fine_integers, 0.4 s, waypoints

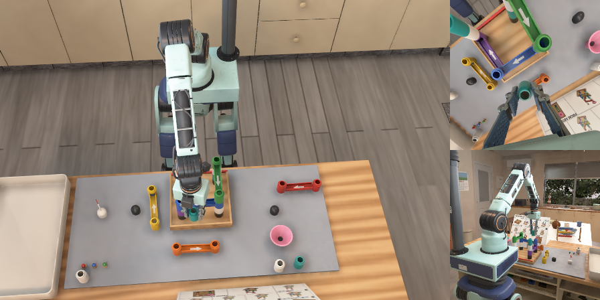R 575 -21 186, 2 0 -100, 31 95 1, 32. Base. Camera 1231 16 1541, -55 5 -83, 7 100 1
57483,-2126,18618,4898,30859,67,3159,0,0,0

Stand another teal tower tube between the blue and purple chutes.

51738,-6051,20220,5151,30956,6,0,-22,5,-2
